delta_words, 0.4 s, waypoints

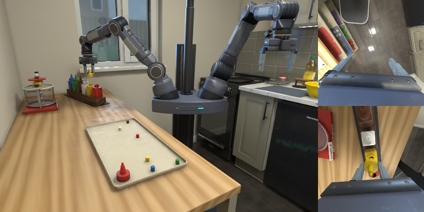R -490 188 1377, 0 100 1, 72 0 69, 40. L 496 90 836, 0 100 0, 100 0 0, 110. Base. Camera 395, 0 29 96, 100 0 0

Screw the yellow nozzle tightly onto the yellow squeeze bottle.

R right 7 down 31 near 6 tipaway 8 ccw 3 tipleft 8 close 9 L right 0 B500500500
